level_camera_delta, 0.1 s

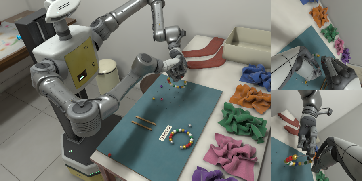R 153 648 825, 51 86 -7, 75 -41 52, 0, tips 18 40 122, 19 63 123, 7 48 68, -11 47 60. L 125 646 851, -44 21 -87, -60 -79 12, 1, tips 17 -39 134, 17 -63 135, 7 -49 68, -11 -47 60. Camera 786, -7 65 76, 99 11 0

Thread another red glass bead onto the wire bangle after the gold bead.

R501502500t500508497i501492496m500500500r500500500 L500500500500500500499t507485495i503517493m500500500r500500500
